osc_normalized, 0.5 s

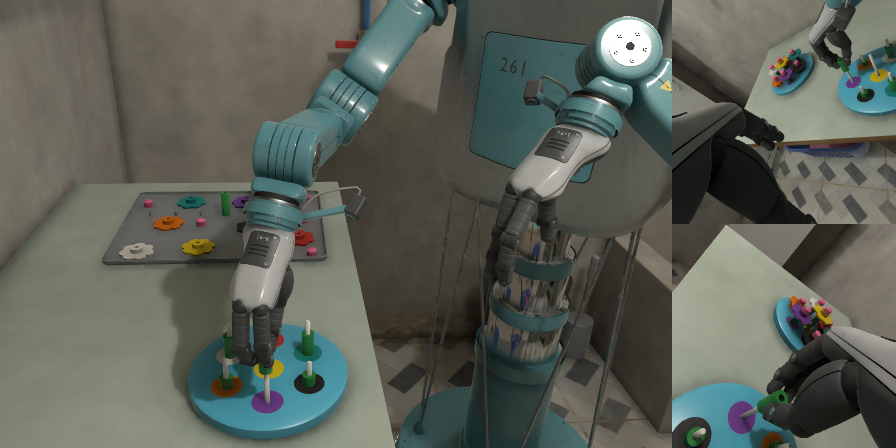R 611 -47 876, 0 0 -100, 91 42 0, 6, tips 15 36 124, 23 58 125, 6 57 125. L 388 132 990, 0 0 -100, -100 0 0, 96, tips 15 12 123, 21 -106 124, 4 -106 125. Base. Camera 931 357 1290, -65 -61 -44, -69 72 2

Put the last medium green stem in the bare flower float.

[0.000, 0.001, -0.125, 0.000, 0.000, 0.000, 1.00, -0.006, -0.001, -0.002, 0.000, 0.000, 0.000, 0.000, 0.000, 0.000, 0.000, 0.000, 0.000, 0.000, 0.000, 0.000, -1.00, 0.000, 0.000, 0.000, 0.000, 0.000, 0.000, 0.000, 0.000, 0.000, 0.000, 0.000, 0.000]
